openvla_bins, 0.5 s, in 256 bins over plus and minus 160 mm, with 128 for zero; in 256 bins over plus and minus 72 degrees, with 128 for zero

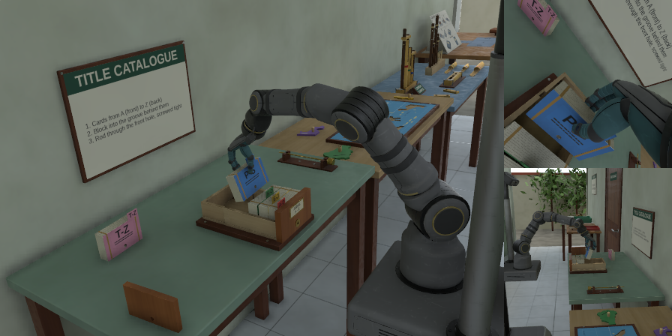R -21 5 1304, 21 89 40, -80 -8 59, 25, tips 13 20 104, 18 57 105, 3 58 105. Base. Camera 677, -7 -92 -39

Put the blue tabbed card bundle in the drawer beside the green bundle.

132 139 128 133 126 129 32 128 128 128 128 128 128 128 128 128 128 128 128
